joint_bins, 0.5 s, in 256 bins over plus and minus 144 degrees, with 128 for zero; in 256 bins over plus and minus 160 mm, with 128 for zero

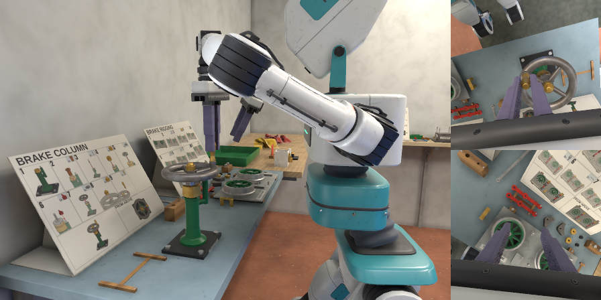R joints 127 68 -92 132 -81 96 44, 389 -271 1059, 42 -4 -91, 30 -94 18, 60. L joints 119 31 -87 99 -62 103 -122, 396 112 1083, 0 0 -100, 24 97 0, 18. Torso joints 303. Camera 226 901 1219, 17 -97 -18, -99 -17 -1

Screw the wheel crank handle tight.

128 128 128 128 128 128 128 120 126 128 130 128 127 129 111 66 128
